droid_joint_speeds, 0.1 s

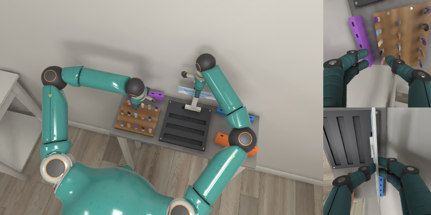R joints 121 52 -73 73 100 -98 42, 593 -141 216, 10 1 -99, 99 12 11, 0, tips 0 -9 144, 12 7 146, -12 7 146. L joints 126 58 -82 112 -88 87 -104, 491 93 163, 32 7 -95, -95 11 -31, 30, tips 0 24 146, 12 -23 147, -12 -23 147. Torso joints 425. Base. Camera -31 -174 1198, 44 14 -89, 34 -94 2

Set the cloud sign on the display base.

[-0.02, -0.11, -0.01, -0.04, -0.04, 0.04, 0.05, 1.00, 0.000, 0.000, 0.000, 0.000, 0.000, 0.000, 0.000, 0.000, 0.000, -0.16, -0.01, -0.03, -0.22, -0.08, -0.12, 0.00, 0.76, 0.000, 0.000, 0.000, 0.000, 0.000, 0.000, 0.000, 0.000, 0.000, 0.000, 0.000, 0.000, 0.00]
